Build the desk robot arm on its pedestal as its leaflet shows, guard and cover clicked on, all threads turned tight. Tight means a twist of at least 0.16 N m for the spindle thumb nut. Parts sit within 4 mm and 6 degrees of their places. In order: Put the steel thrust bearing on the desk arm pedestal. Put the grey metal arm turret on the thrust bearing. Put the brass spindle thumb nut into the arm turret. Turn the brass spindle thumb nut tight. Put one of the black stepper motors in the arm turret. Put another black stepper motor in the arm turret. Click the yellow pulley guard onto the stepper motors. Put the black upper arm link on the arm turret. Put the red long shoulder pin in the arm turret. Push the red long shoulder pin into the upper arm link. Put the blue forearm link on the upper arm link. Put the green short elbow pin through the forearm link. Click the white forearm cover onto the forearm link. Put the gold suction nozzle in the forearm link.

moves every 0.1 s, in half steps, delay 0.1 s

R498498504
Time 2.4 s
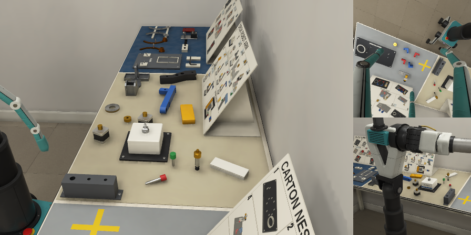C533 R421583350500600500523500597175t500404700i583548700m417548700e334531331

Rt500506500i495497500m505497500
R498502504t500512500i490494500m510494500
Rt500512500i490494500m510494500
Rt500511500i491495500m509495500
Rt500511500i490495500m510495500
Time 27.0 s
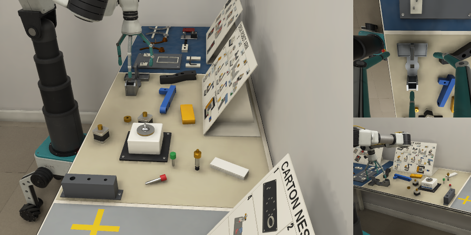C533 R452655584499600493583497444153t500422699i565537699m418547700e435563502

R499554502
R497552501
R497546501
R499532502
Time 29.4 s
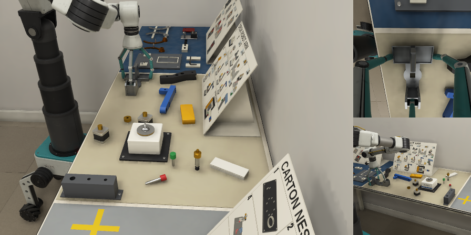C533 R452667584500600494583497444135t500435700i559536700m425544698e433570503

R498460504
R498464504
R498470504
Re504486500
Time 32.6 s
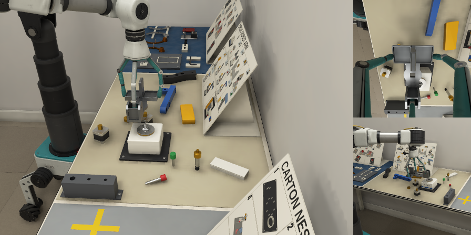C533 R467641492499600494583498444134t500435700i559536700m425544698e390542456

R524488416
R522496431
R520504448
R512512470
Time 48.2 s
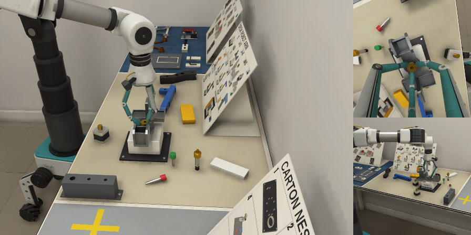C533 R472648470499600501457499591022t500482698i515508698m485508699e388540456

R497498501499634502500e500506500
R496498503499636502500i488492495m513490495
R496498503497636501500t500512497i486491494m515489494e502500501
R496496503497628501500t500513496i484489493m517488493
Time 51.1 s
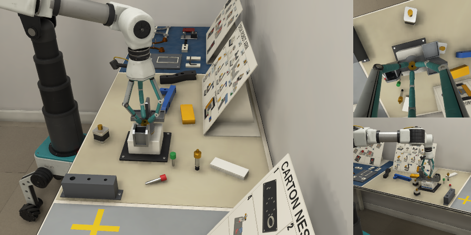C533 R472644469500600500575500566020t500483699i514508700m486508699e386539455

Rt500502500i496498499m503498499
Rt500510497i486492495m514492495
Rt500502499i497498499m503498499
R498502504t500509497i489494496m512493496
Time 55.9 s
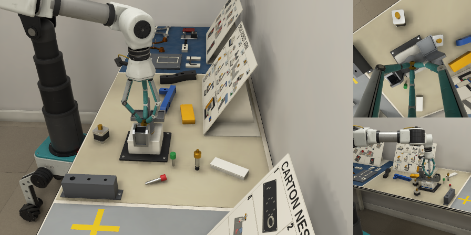C533 R472643469500600500579500561014t500487699i512507699m488507699e386539455

R498498504500366500500
R499498502500366500500
R499498502500368500500
R497498501500368500500e500500500
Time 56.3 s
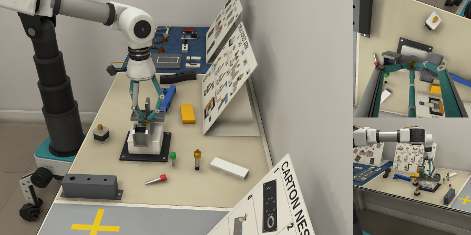C533 R472644469500600500513500599014t500487699i512507699m488507699e387539455

R496498503500366500500
R496496503500366500500
R498496504501366498500e500498500
R499496502501366498500
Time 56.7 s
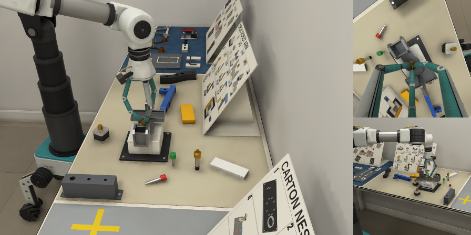C533 R472644469500600500440499580014t500487699i512507699m488507699e387539455

R499496502501366498500
R498496504498366499500e500500500
R498498504498368499500
R498500504498374499500
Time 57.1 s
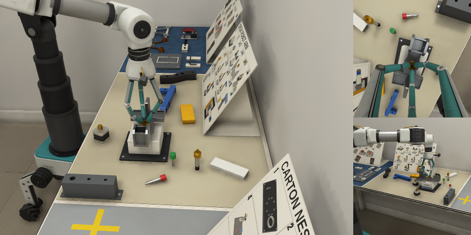C533 R472644469500600500403500524014t500487699i512507699m488507699e387538455

R499508502500410500500e504504502
R499516502500458500500e505506503
R499514502500526500500e505502503
R496510503500582500500e502504501
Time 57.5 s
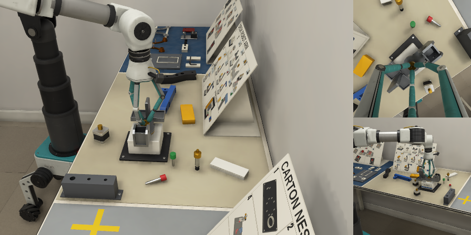C533 R472645469500600500403500477014t500487699i512507699m488507699e387539455

R497508501500618500500t500501500i498499500e500506500
R497508501500632500500t500507498i490495497m506495498e500506500
R497508501500636500500t500513495i483491493m514490494e500508500
R497508501500636500500t500516494i479489491m518488493e500506500
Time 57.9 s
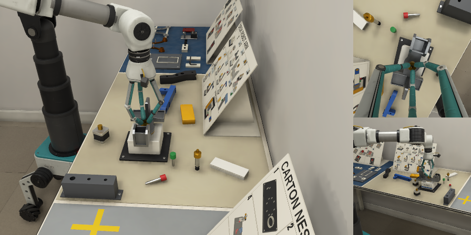C533 R472645469500600500408500540012t500488699i511507699m491506698e387539455

R498508504500636500500t500513495i482489493m510494496e502506501
R497506505500636500500t500510496i486489494m501500500
R499506506500636500500t500507498i490491496m494503503
R501506507500636500500t500505499i493493498m491504504
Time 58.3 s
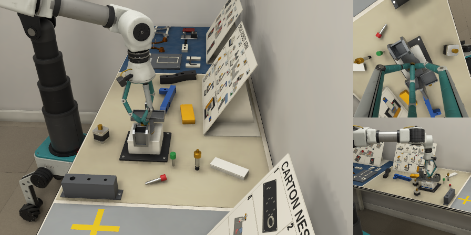C533 R472645469500600500472500596005t500490698i510508698m503499693e387539455

R499506506501636498500t500504499i493494498m492504503e498504499
R500506504501636498500i493495498m495502502
R501506503501636498500i492495498
R501506503500636500500t500508497i488493496m503498498
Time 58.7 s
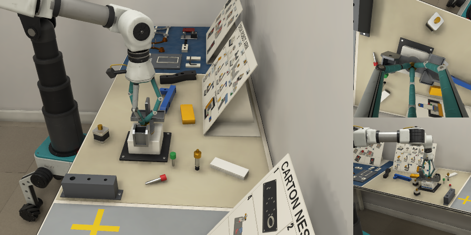C533 R472645469500600500548500588008t500489698i511507698m495503697e387540455

R502506501500638500500t500509497i486492495m506496497e502506501
R502506501500638500500t500510497
R502506501500638500500t500511496i484490494m505497498
R503506499498636499500
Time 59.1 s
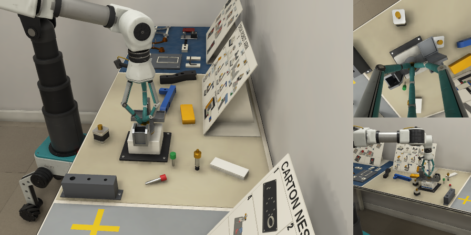C533 R472645470500600500596500529003t500489698i511507698m500500694e387540455

R501506498498636499500t500510497i485491495m501499500e502504501
R501506498498636499500i487491495m499500500
R500506496498636499500t500509498i488492496m498501501
R497506496498636499500t500508498i489493496m497502501
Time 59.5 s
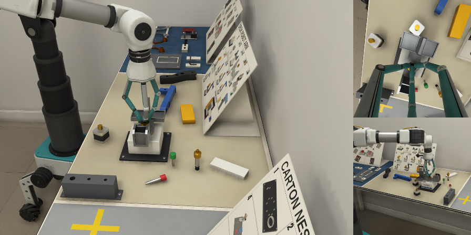C533 R472645470500600500588500453004t500488698i510507698m500500694e387541455

R497506496498638499500i490493497e498506499
R497506496500638500500t500507498i491494497m497502501
R495506496500638500500t500506498
R495506497500636500500t500507498e500504500
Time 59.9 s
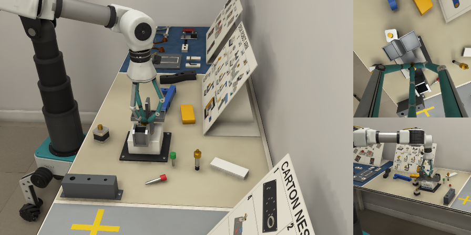C533 R473645470500600500539500408005t500488698i510507699m498502695e387541455

R495506497499636502500i490494497m500500501
R494506499499636502500t500510497i488493495m503498499
R494506499499638502500i487492495
R493504501499630502500t500509497i489493496m502499499e500502500
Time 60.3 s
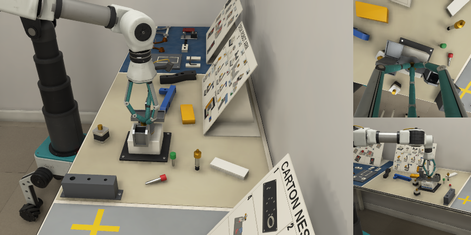C533 R473645469500600500454501411004t500488698i510507698m499501695e386542455

R493496501499594502500t500507498i490493497m498501501
R493488501t500506498i492494497m497502501
R492486503m496502502
R494486504500506500500t500505499i494497498m496502502
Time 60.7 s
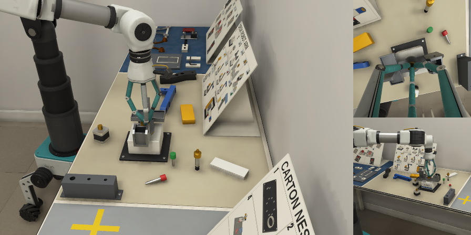C533 R473645469500600500423500437003t500490698i508504698m497502696e386541455

hold
Rt500494502i506504502m494504502
Rm495503502
Ri505503502
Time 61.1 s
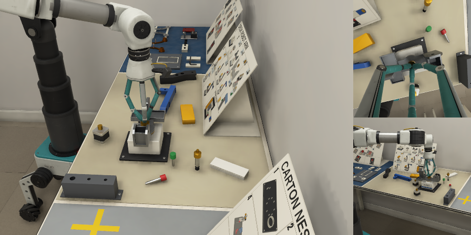C533 R472644469500600500422500437007t500489699i508505698m491505698e386541455

R499496502500478500500i502501501
R499496502500436500500
R499498502500398500500
R496498503500376500500e500498500
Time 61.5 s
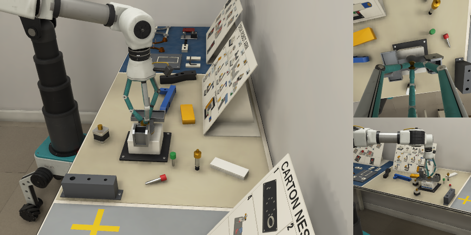C533 R472644469500600500436500423014t500487699i511507699m489506699e386541455

R496498503500368500500
R498496504500366500500
R498496504500366500500e502498501
R499498502500366500500
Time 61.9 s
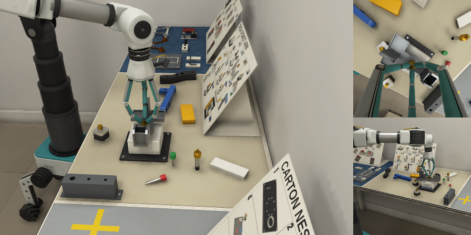C533 R472644469499600500517500401014t500487699i511507699m489506699e386541455

R499498502500366500500
R499498502500366500500e502498501
R498498504500366500500
R498496504500366500500
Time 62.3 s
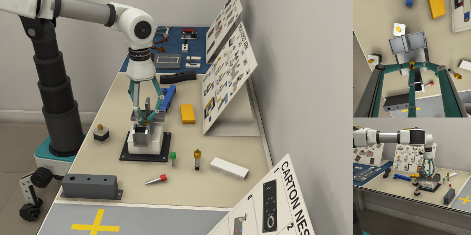C533 R472644469499600500575500434014t500487699i511507699m489506699e386541455

R496498503500366500500e500498500
R497498501500366500500
R497498501500368500500
R499496502501368498500e498498499
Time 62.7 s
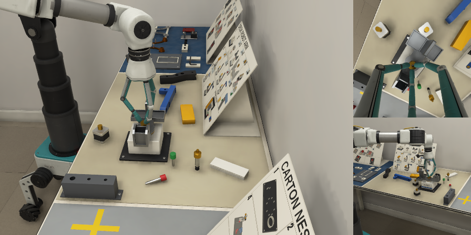C533 R472644469500600500600500507014t500487699i511507699m489506699e386540455

R498496504500366500500
R498496504500366500500
R498496504500366500500e502496501
R499498502500366500500
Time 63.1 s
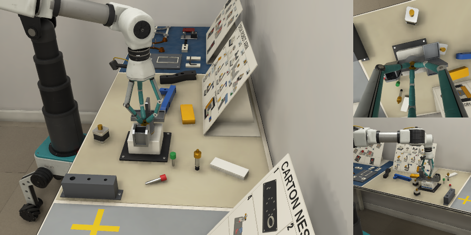C533 R472644469500600500566500575014t500487699i511507699m489506699e386540455

R499496502500366500500
R498498504500366500500e502498501
R498498504500366500500
R499496502501366498500
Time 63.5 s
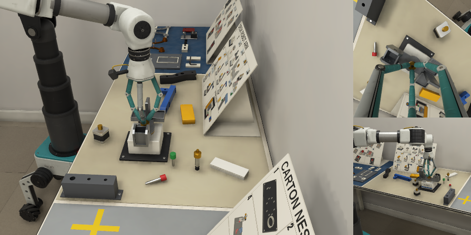C533 R472644469500600500485500599014t500487699i511507699m489506699e387539455

R499496502500366500500e502500501
R497498501498368499500
R498498504498366499500
R498498504500366500500e502496501
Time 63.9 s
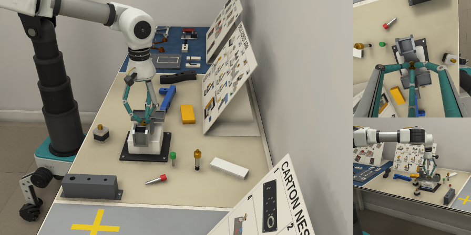C533 R472644469500600500426500567014t500487699i511507699m489506699e387539455

R498496504500366500500
R499496502500366500500
R498502504500390500500
R497512501500432500500
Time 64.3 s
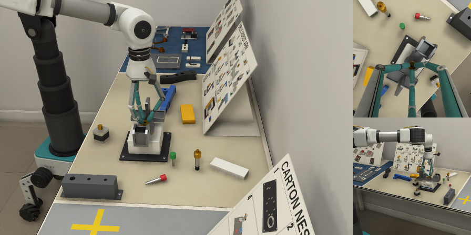C533 R472644469500600500401500488014t500487699i511507699m489506699e387539455

R497516501500494500500e505502503
R499512502501556498500
R499508502500602500500
R499508502500626500500
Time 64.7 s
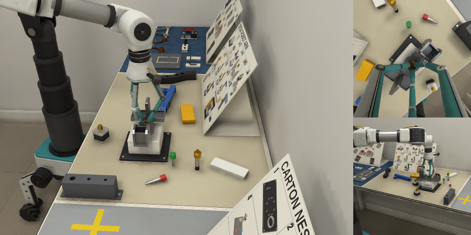C533 R472645469500600500400500503014t500487699i512506699m490508698e387539455

R497508501500634500500e500504500
R496508503500636500500m498498502
R497508501500636500500i499500500
R499508502500636500500
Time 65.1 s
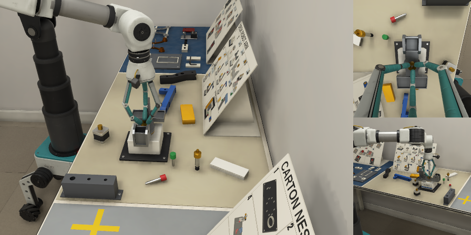C533 R472645469500600501430500572014t500487699i512506699m490508698e387539455

R497508501499636502500m497497502e502508501
R497508501499638502500i498501500m496497502e502504501
R497508501499638502500i497501500e502504501
R497508501499636502500m495497503e502506501
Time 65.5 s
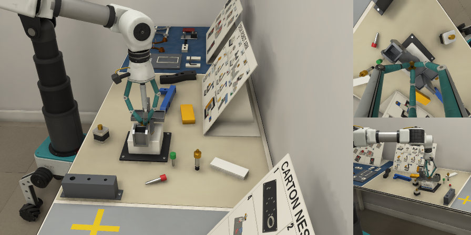C533 R472645469500600501501499600014t500487699i513506700m491507699e387540455

R497508501499636502500e502506501
R496508498499636502500i497501500m494497503e502508501
R496510498499636502500i497500500m493498503e502508501
R494510499499636502500t500501500e502508501
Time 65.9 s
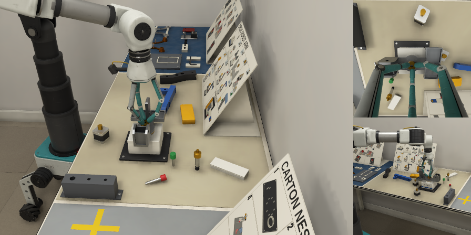C533 R473645469501600500571499570013t500486699i511508700m491506699e387540455

R494510499499638502500i498499499m492499503e502506501
R494510499499638502500e502508501
R494510499499638502500m491499503e502506501
R493510501500636500500i498498499
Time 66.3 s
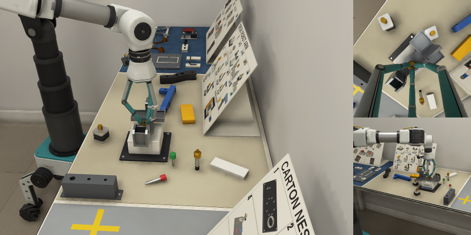C533 R473645469501600499600499499013t500486700i511508700m491506699e387541455

R493510501502636501500t500502500m490500503
R493510501502636501500i499498499
R493510501502636501500e502508501
R495510502501636503500m490501503e504504502
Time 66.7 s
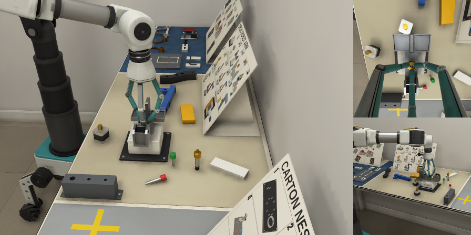C533 R473645469501600500571499429013t500486700i510507699m490506699e386542455

R495510502502636501500t500503499e502504501
R495510502502638501500i500498500m490501503e502508501
R494510504500638500500m490501503e500508500
R494510504500636500500e500508500
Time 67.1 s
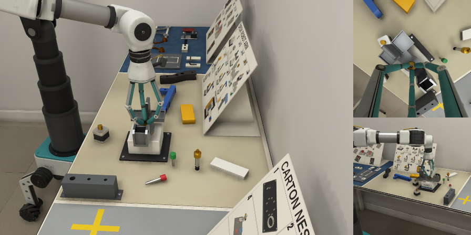C533 R473645469500600500510500400013t500486700i510507699m489506699e387542455

R496510505500636500500i500498500e500508500
R496508503502636501500m490501504e496508500
R496504505502614501500i500500501e494506499
R496494505500572500500i500501500m490501504
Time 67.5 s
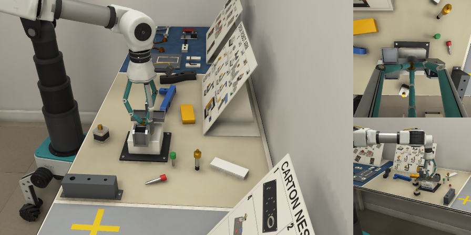C533 R473645469500600500431500427013t500487699i511505699m488507699e387542455

R496490505
R496490505t500499500m491501503
Rm502501499
Rm508500497
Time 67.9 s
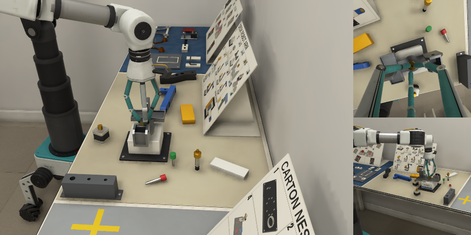C533 R472644469500600500422500437018t500488699i511506699m480507702e386542455

Rt500499500m508499497
hold
R498496504500494500500
R498496504500458500500m501500500
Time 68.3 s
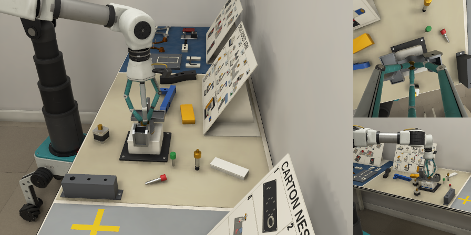C533 R472644469500600500422500438014t500487699i511506699m488506699e386542455

R498496504500416500500
R499498502500382500500e500498500
R499498502500370500500
R499498502500366500500
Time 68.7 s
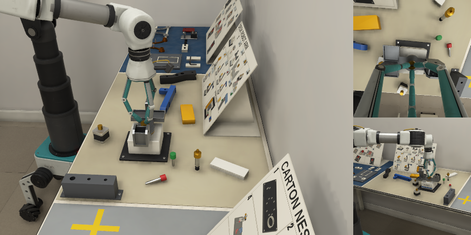C533 R472644469500600500469500405014t500487699i511506699m488507700e386542455

R498496504500366500500e500496500
R496498503500366500500
R496496503500366500500
R496498503500366500500e500496500
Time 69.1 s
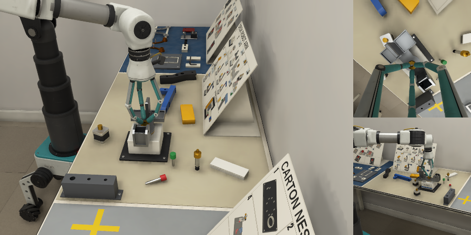C533 R472644469500600500536500407014t500487699i511506699m488507700e386541455

R499496502500366500500
R499496502500368500500
R498498504500368500500
R498498504500366500500e502498501
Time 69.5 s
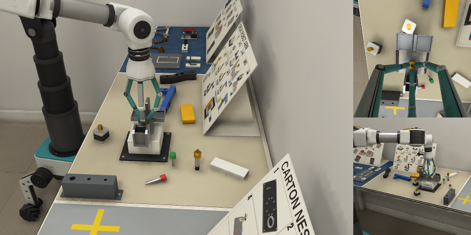C533 R472644469500600500595500468014t500487699i511506699m488507700e386541455

R499498502500366500500
R499496502500366500500
R498498504500366500500e502498501
R498498504500366500500
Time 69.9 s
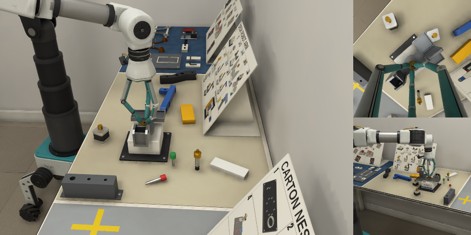C533 R472644469500600500590500544014t500487699i511506699m488507700e386540455

R499496502498366499500
R499498502498366499500e500498500
R497498501498366499500
R496498503500366500500
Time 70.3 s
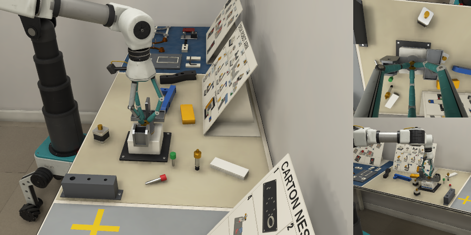C533 R472644469500600500533500594014t500487699i511506699m488507700e386540455

R498496504500366500500e502496501
R498496504500366500500
R499496502500366500500
R499496502500366500500
